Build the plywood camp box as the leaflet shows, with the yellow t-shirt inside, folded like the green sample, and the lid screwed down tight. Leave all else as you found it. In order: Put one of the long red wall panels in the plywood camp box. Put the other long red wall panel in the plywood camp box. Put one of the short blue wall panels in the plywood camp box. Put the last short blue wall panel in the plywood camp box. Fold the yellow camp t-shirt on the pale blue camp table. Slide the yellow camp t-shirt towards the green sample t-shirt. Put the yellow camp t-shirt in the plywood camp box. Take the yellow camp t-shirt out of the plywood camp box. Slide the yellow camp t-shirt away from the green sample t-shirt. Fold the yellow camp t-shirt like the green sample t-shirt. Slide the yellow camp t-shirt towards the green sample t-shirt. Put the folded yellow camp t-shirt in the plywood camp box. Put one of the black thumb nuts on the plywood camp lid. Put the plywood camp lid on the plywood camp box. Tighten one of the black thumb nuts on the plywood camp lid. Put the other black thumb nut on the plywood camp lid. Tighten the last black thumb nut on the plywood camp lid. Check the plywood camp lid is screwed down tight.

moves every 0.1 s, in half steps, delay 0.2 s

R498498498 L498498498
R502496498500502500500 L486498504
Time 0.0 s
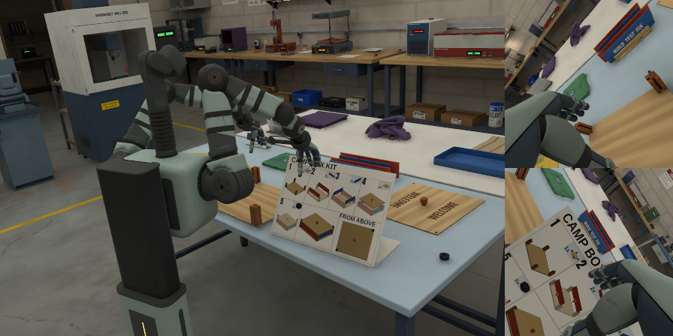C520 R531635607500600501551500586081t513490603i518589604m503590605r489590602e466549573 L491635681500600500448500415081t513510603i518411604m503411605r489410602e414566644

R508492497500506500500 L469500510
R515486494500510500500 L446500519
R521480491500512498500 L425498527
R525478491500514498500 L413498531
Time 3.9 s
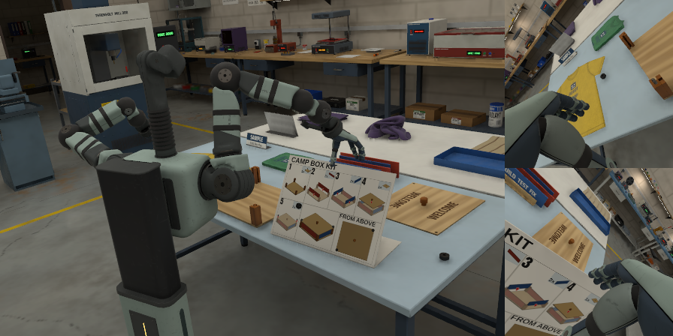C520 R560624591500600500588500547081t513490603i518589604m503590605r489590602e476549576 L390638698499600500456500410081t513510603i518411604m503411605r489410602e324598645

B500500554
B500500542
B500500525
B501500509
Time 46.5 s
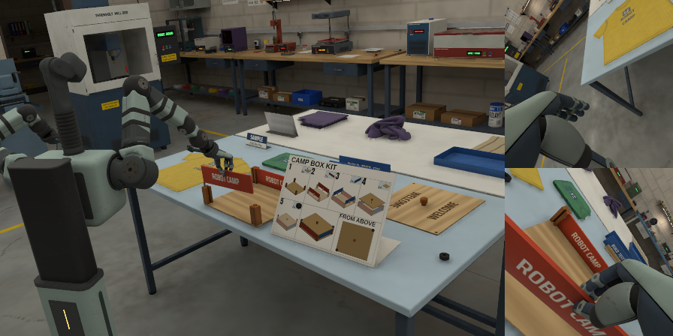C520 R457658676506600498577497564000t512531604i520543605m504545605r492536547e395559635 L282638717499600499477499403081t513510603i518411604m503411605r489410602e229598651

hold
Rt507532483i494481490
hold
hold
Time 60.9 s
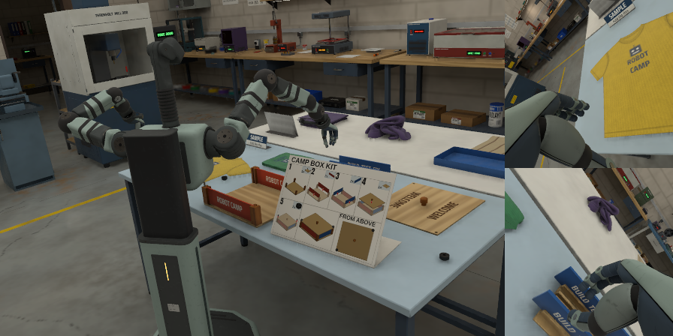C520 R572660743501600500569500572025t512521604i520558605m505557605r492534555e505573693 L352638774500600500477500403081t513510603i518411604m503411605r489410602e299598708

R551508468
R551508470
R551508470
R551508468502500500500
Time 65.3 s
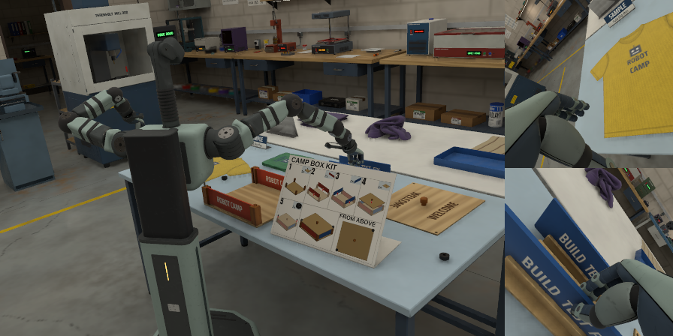C520 R596686728500600500570500572003t512529605i520544606m505544606r492534555e527598686 L352638774500600500477500403081t513510603i518411604m503411605r489410602e299598708

Rt505532482i497483491m499483489
Rr500500498
Rr500500498
Rr500500498
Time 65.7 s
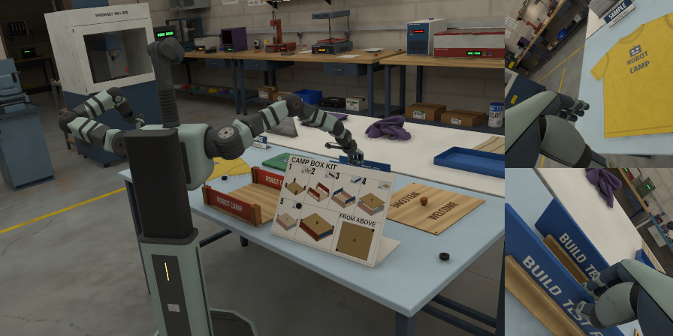C520 R596686728500600500570500572000t512532603i519544605m505544605r492534552e527598686 L352638774500600500477500403081t513510603i518411604m503411605r489410602e299598708

hold
R498492498r500500498
R498482498
R498468498
R498454498r500501499
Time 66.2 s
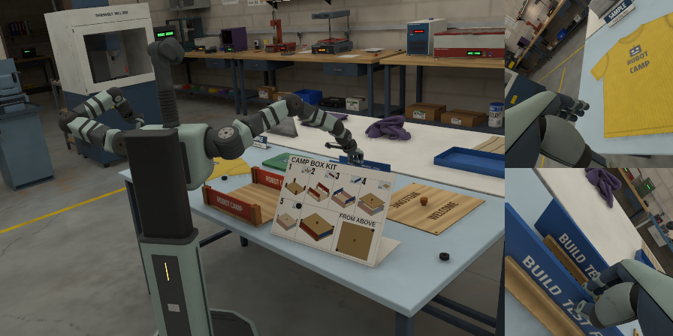C520 R596685728500600500570500572000t512532604i519544605m506544605r492534549e527598686 L352638774500600500477500403081t513510603i518411604m503411605r489410602e299598708

R498448498
R498446498
R500448498
R500448500r500501499
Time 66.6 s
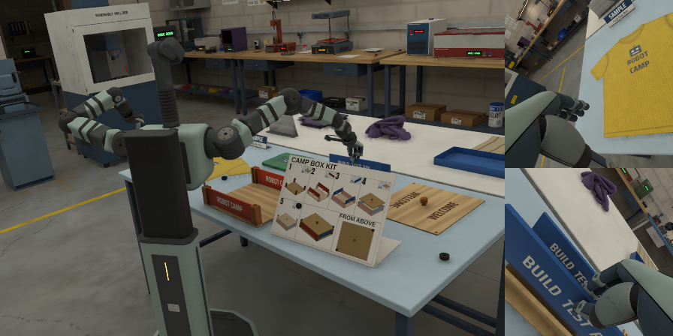C520 R596676728500600500570500572000t512532604i519544605m506544605r492535548e525592685 L352638774500600500477500403081t513510603i518411604m503411605r489410602e299598708

R500448500
R498448500
R498454498
R500462498
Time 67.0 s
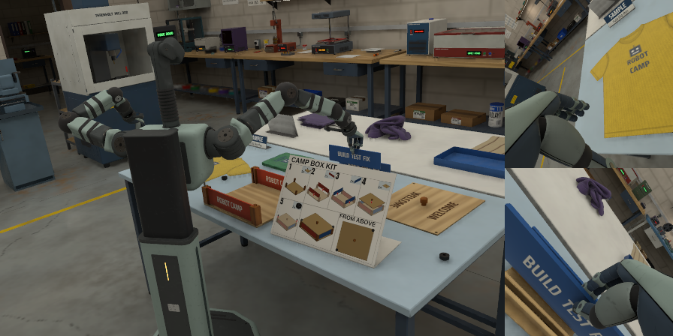C520 R596665729500600500570500572000t512532604i519544605m506544605r492536547e523586683 L352638774500600500477500403081t513510603i518411604m503411605r489410602e299598708

R500476498500500502500
hold
hold
hold
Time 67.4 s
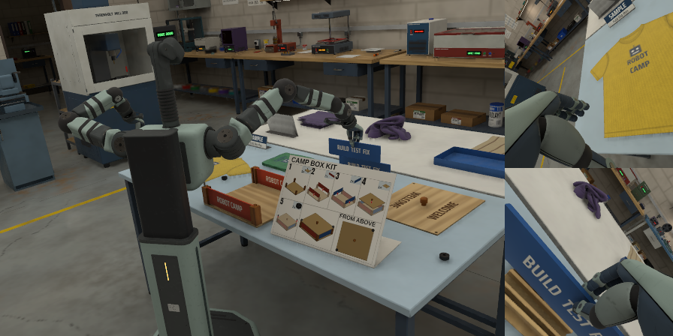C520 R596658729499600500570500572000t512532604i519544605m506544605r492536547e522582682 L352638774500600500477500403081t513510603i518411604m503411605r489410602e299598708

hold
B500501500
B496507500
B490518500
B484531500
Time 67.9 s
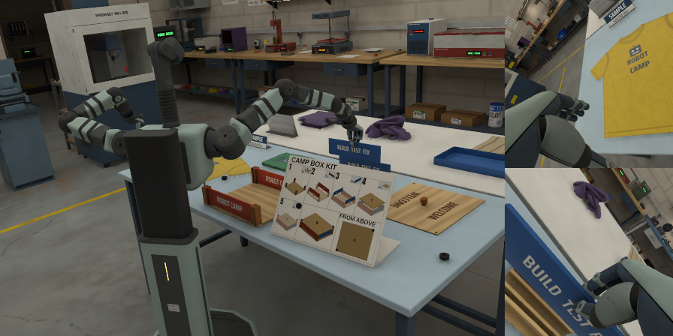C520 R596659729499600500570501572000t512532604i519544605m506544605r492536547e522582682 L352638774499600500477500403081t513510603i518411604m503411605r489410602e299598708

R485486496 B479542500
B475550500
R492492499500500498500 B473553500
Rt504531483i497484492r500501499 B473552500
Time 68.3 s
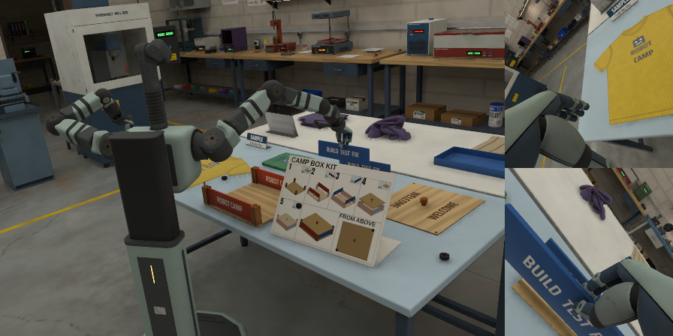C520 R580659725499600500570501572000t512532604i519544605m506544605r492536547e508582679 L336638771499600500477500403081t513510603i518411604m503411605r489410602e286599705

B475548499
B479540499
Ri496486493 B484530500
B491517500
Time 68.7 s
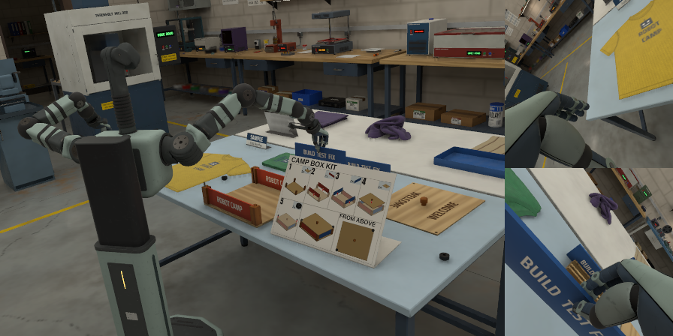C520 R555658720500600500570500571000t512532604i521544605m506544605r492536546e484582674 L311638766500600500477500403081t513510603i518411604m503411605r489410602e261598701

hold
Ri497484492
hold
hold
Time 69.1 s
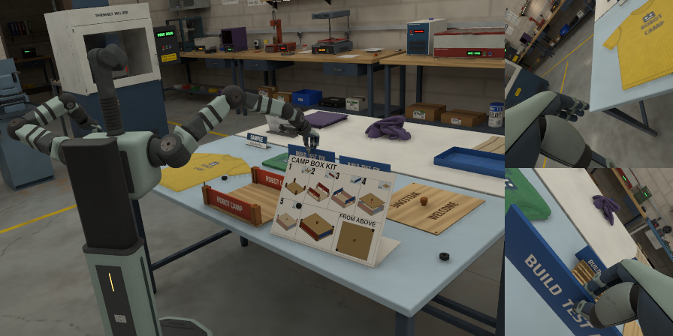C520 R548658719500600500570500571000t512532604i518545605m506544605r492537546e474583672 L304638765500600500477500403081t513510603i518411604m503411605r489410602e252598699

Ri495487494m498482489
hold
hold
Ri497482491m499483489
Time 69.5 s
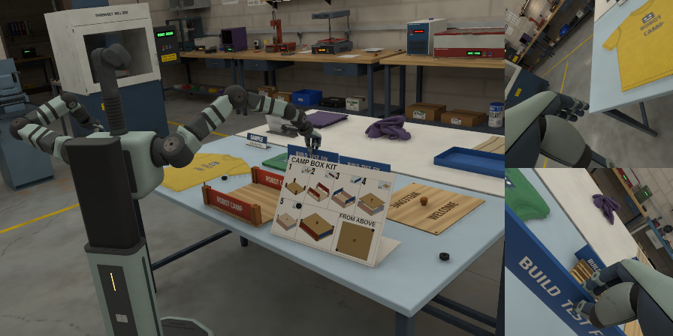C520 R549658719500600500570500571000t513532604i519545605m505544605r492537546e475582672 L305638765500600500477500403081t513510603i518411604m503411605r489410602e252598699

Ri498480490m499484490
hold
R496496497500502500500t502530483i496483492
R493496493500508500500
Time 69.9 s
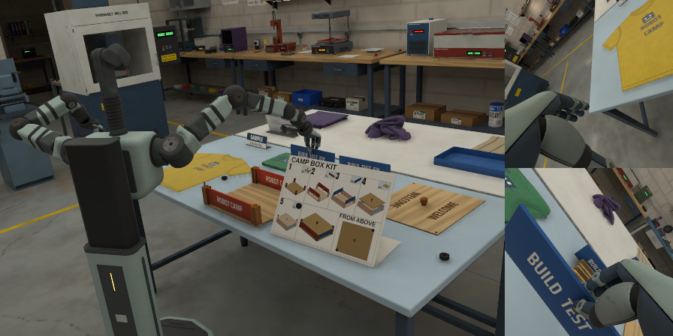C520 R549659719500600500570500571000t514532604i520545606m505544605r492537546e474582672 L305638765500600500477500403081t513510603i518411604m503411605r489410602e252598699

R489496489500514500500
R484498486500520498500
R482496484502526498500
R480496482502528498500
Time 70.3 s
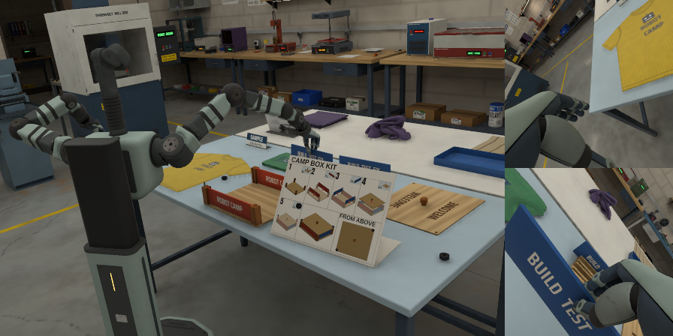C520 R547658718500600500575500566000t513532604i519545606m505544605r492537546e473580673 L305638765500600500477500403081t513510603i518411604m503411605r489410602e252598699

R481496480500528498500
R482496482500526500500
R482496482500526500500
R482498482500528500500t501529484i497482491m499483489
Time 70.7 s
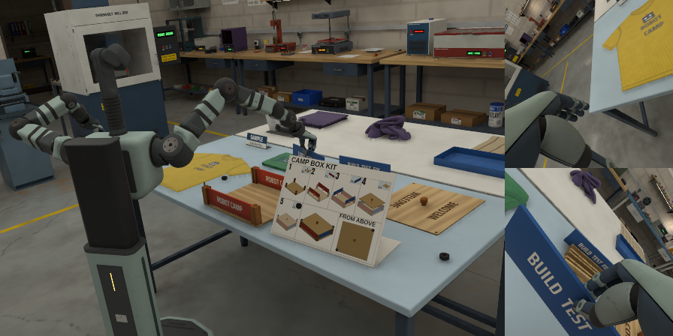C520 R544658714501600500587499549000t513532604i519545606m505544605r492537546e467575676 L305638765500600500477500403081t513510603i518411604m503411605r489410602e252598699

R480496482500528498500
R480496482500526498500
R482496482500526498500
R482498482500528500500
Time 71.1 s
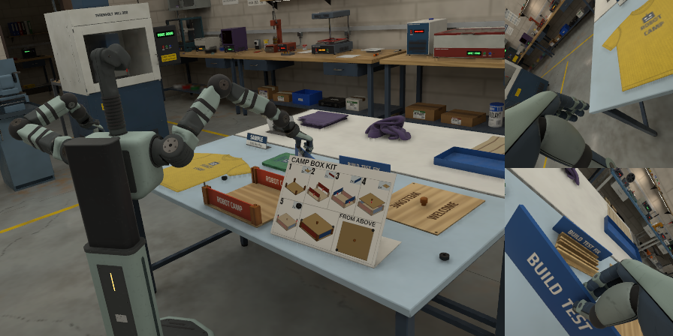C520 R540658711502600500595498530000t513532604i519545606m505544605r492537546e461572678 L305638765500600500477500403081t513510603i518411604m503411605r489410602e252598699

R482498482500528500500
R482498482500526500500
R484498482502526498500
R484498482502528498500
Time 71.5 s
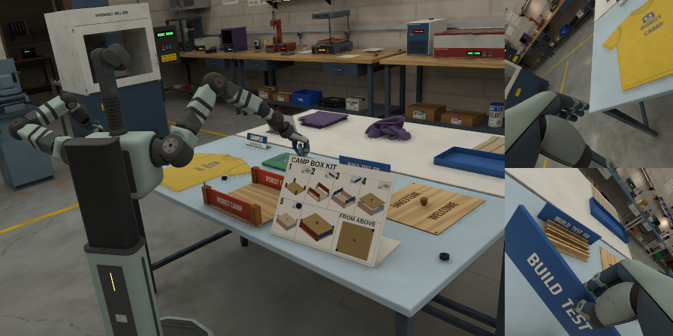C520 R536657707502600500599498510000t513532604i519545606m504544605r492537546e456570681 L305638765500600500477500403081t513510603i518411604m503411605r489410602e252598699

R482498482500528500500
R484496482500528500500
R484498482500528498500
R483498480500526498500
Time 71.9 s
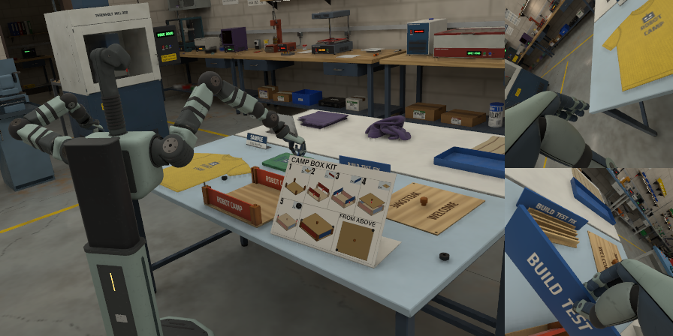C520 R532657704503600500599497489000t513532604i519545606m504544605r492537546e452569683 L305638765500600500477500403081t513510603i518411604m503411605r489410602e252598699

R483498480500526500500t500529484m499484489
R485498480502528500500
R485498480502528500500
R485498480500526498500
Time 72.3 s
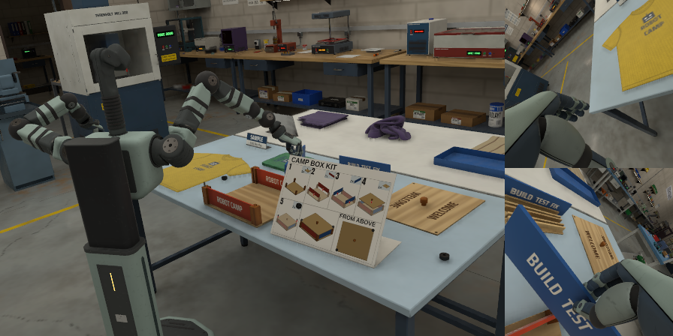C520 R529657700504600500595496469000t512532603i519545606m505544605r492537546e449568684 L305638765500600500477500403081t513510603i518411604m503411605r489410602e252598699

R483498474500524498500i497483491m498482488
R477498462500520500500
R472498453500518500500
R471498447500518500500i497486493
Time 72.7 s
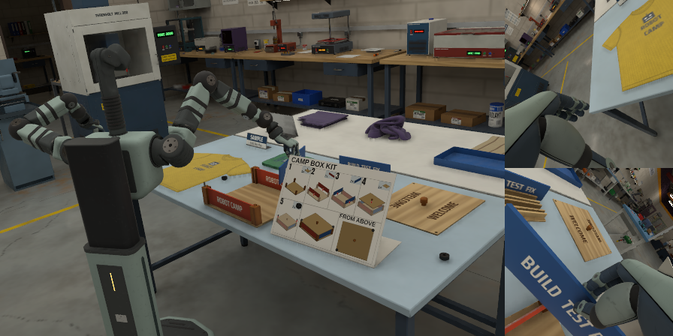C520 R525657695505600499587495452000t511532603i519544605m505545606r492537546e447568685 L305638765500600500477500403081t513510603i518411604m503411605r489410602e252598699

R473498447500516500500t503529484i497488494
R476498449500516500500i497486493m498481487
R478500448500516500500i498484491
R478500448500516502500i496490496m498480487
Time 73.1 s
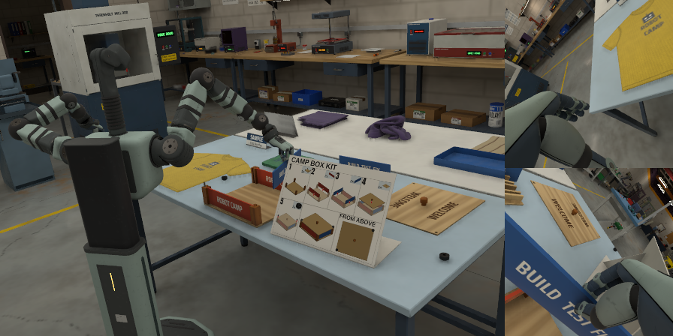C520 R519657684505600499580495441000t510532603i519544605m505545606r492537546e445564682 L305638765500600500477500403081t513510603i518411604m503411605r489410602e252598699

R477500446500516502500t506529484i496494497e493490491
R477500446500516500500i497491496
R478500450500516500500t507529485i497488494
R483498460500512500500
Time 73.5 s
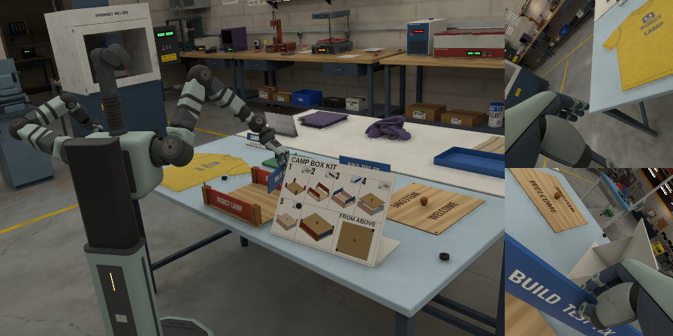C520 R514657673504600498572496431000t508533603i520543605m505546606r492537546e444562679 L305638765500600500477500403081t513510603i518411604m503411605r489410602e252598699

R489500473500508500500i496490495m498479486
R494500487t507529484i495494497
Ri496492496
Ri497487494
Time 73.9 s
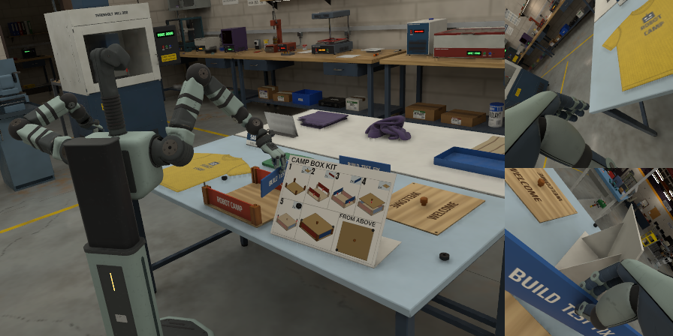C520 R511657666504600498567496426000t509532603i521543605m505545606r492537546e443560677 L305638765500600500477500403081t513510603i518411604m503411605r489410602e252598699

hold
Rt506528485i495488495
Ri494492496m498479485
hold
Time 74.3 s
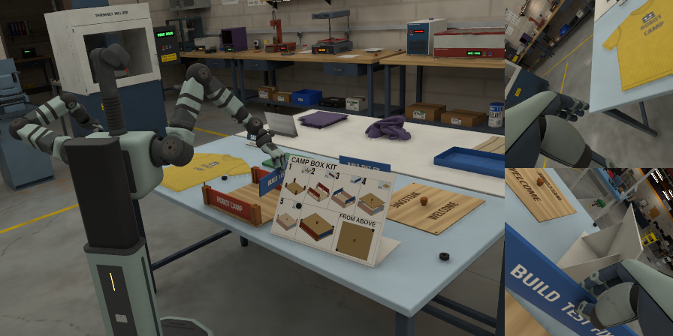C520 R511657666504600498567496426000t510532603i523542605m506545606r492537546e443560677 L305638765500600500477500403081t513510603i518411604m503411605r489410602e252598699

Rt507529484i495488494
R502500498t507529485i495485493m499480487
hold
R502500496i494486493m499481487
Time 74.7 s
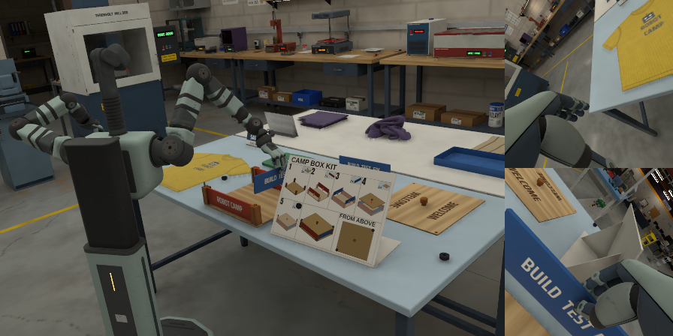C520 R511657666504600498567496426000t512532603i522545605m505544605r492537546e443560677 L305638765500600500477500403081t513510603i518411604m503411605r489410602e252598699

Rt506530484i494488494m499482488
hold
hold
R500500498i496484493
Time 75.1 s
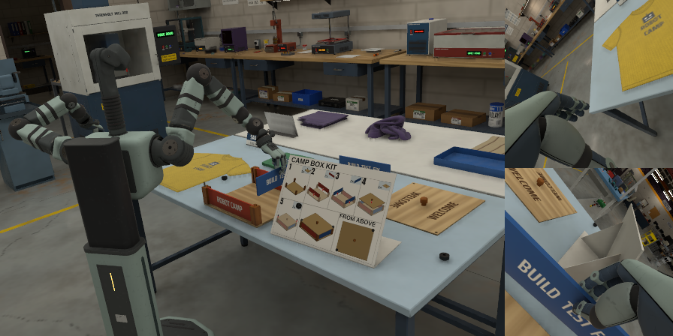C520 R511657666504600498567496426000t512532604i522544605m505544605r492537546e443560677 L305638765500600500477500403081t513510603i518411604m503411605r489410602e252598699

R500502498500502498500i496482491
hold
R498502496498502498500t503529484i497480490
R498502496498504498500i496482491
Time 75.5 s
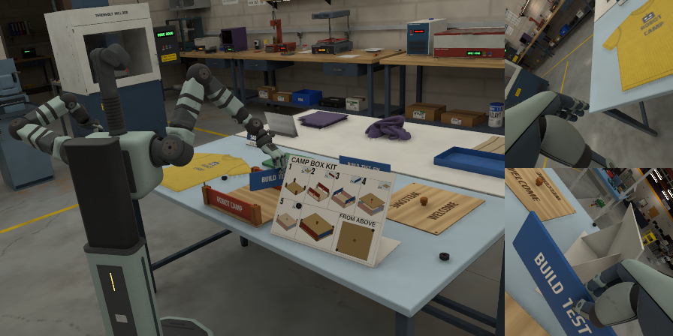C520 R511658666505600498566495425000t515532604i519546606m505542604r492537546e443560677 L305638765500600500477500403081t513510603i518411604m503411605r489410602e252598699

R498504496498504496500
Rt502530483i495484492m499484489
R498502496500502498500
R498502496500504498500
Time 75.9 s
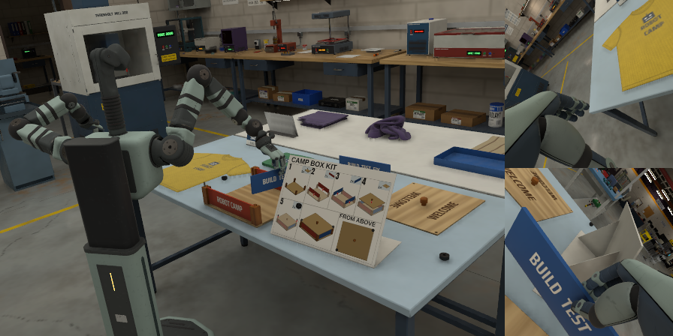C520 R511658665507600496564493424000t515531604i521545606m505542604r492537546e443561679 L305638765500600500477500403081t513510603i518411604m503411605r489410602e252598699

R500504496498504496500i494488494
R500504496498504496500
R500504498t503531483i495487494m499485490
R498508498500502500500i497481490
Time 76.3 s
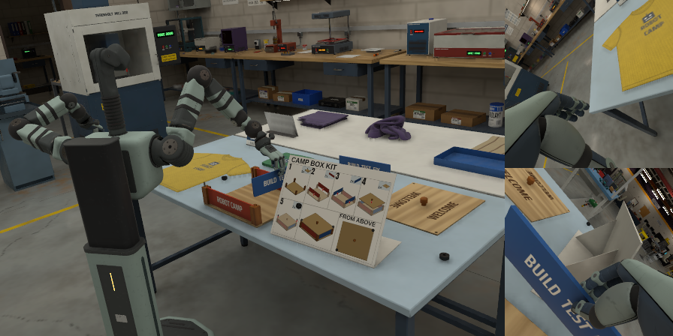C520 R510659665509599495562490422000t514531604i519545605m505542604r492537546e443562680 L305638765500600500477500403081t513510603i518411604m503411605r489410602e252598699

R498514496t501529484i498478488
R500516496
R500518496t499529485i496482491
R500514498t499530484i496484492
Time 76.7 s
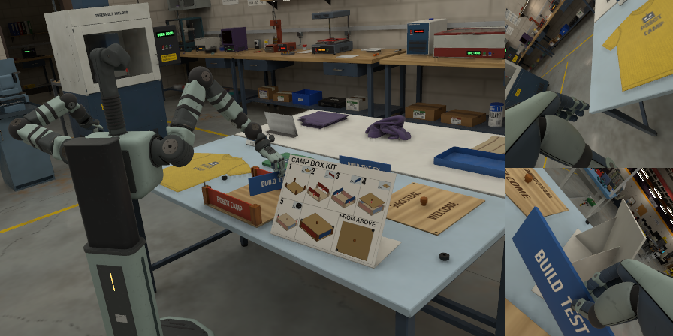C520 R510662665509599494561490421000t516532604i520545605m505542604r492537546e444563681 L305638765500600500477500403081t513510603i518411604m503411605r489410602e252598699

R500510498
hold
Rt499530484i497482491
R500500498
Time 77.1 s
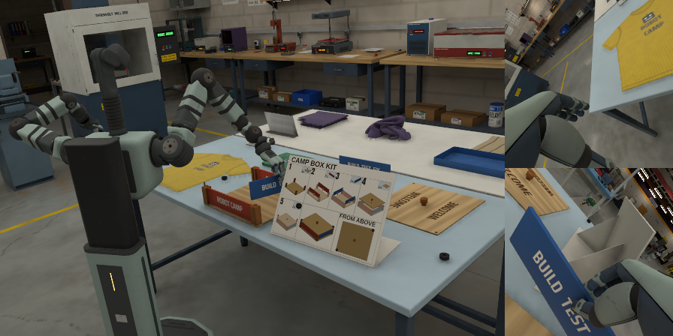C520 R510664665509599494561490421000t515531604i518545605m505542604r492537546e446565683 L305638765500600500477500403081t513510603i518411604m503411605r489410602e252598699

hold
Ri497484492m499486491
hold
hold
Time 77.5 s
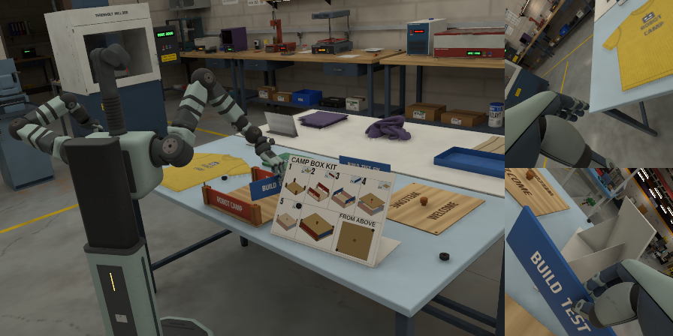C520 R510665665509599494561490421000t515531604i519545605m505542604r492537546e446565683 L305638765500600500477500403081t513510603i518411604m503411605r489410602e252598699

R502498498500498500500
R502498496500496500500t498530483i497483491m499487491
R500500496502492500500
R500500498502490500500
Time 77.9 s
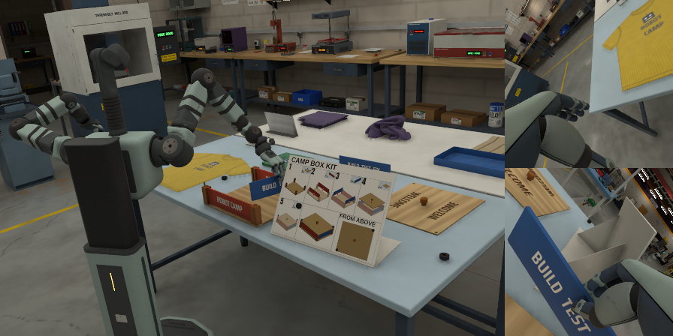C520 R510665665509599494562490422000t514531604i519545605m505542604r492537546e446565683 L305638765500600500477500403081t513510603i518411604m503411605r489410602e252598699

R500498498500488500500i497485493m498484490
R500498498500488502500
R500500496502488502500t502530484m498482488
R500500496502490502500t503529484i498483491
